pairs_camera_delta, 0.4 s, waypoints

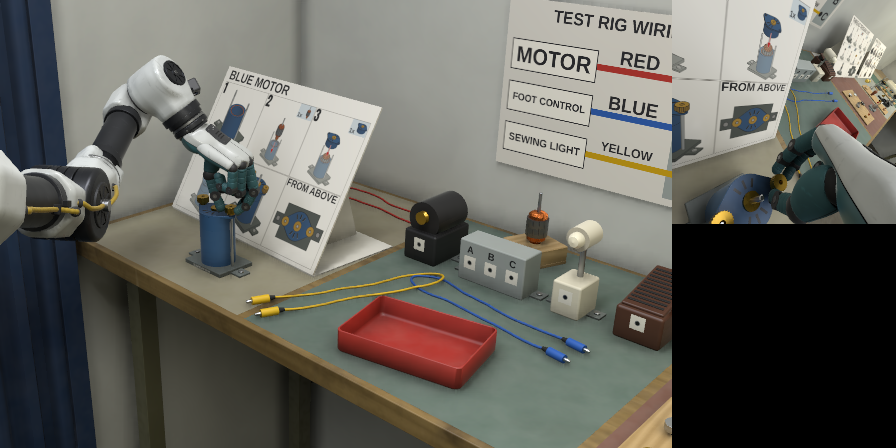R -172 -32 1397, -2 93 38, 99 8 -14, 15, tips 14 31 125, 24 61 125, 7 62 126, -10 40 66, -21 39 59. Base. Camera 1477, 2 -93 -38

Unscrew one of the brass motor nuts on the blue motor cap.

position x=+1 y=+0 z=+1 rotation rx=-0.3 ry=+9.1 rz=+3.6 grip=-15 thumb thumb_x=+1 thumb_y=+11 thumb_z=-3 index index_x=-1 index_y=-5 index_z=-2 middle middle_x=-1 middle_y=-6 middle_z=-2 ring ring_x=+0 ring_y=+0 ring_z=-3 little little_x=+1 little_y=+0 little_z=-2 | base forward=+0 left=+0 turn_left=+0.0
